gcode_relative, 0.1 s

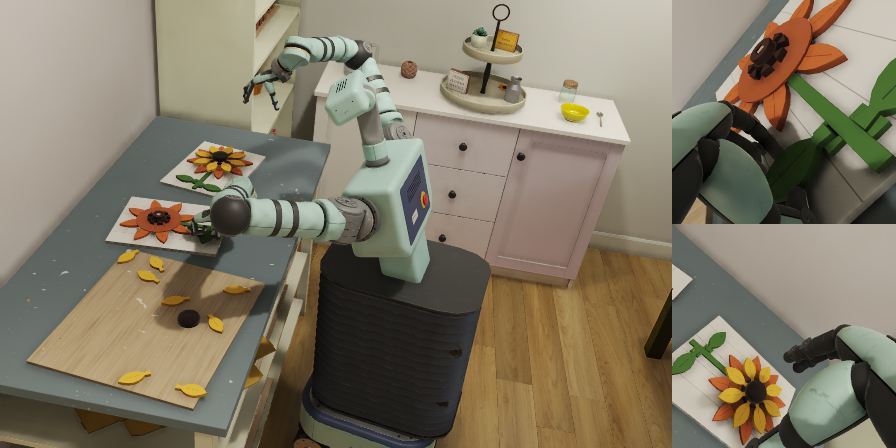R 516 -112 299, 0 0 -100, 100 0 0, 81, tips 13 -10 103, 18 89 104, 3 90 105. L 528 212 12, 2 0 -100, -97 -24 -2, 17, tips 14 -18 91, 14 -59 92, 5 -38 54. Base. Camera -250 1630 1173, 23 -80 -56, -94 -34 10

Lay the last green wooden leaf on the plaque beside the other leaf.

T2 G91 G1 X-0.2 Y-0.9 Z-1.5 A0.0 B0.0 C0.0 S14.1
T2 M100 (index) -0.6 -1.7 0.3
T2 M100 (middle) 0.0 1.0 1.1
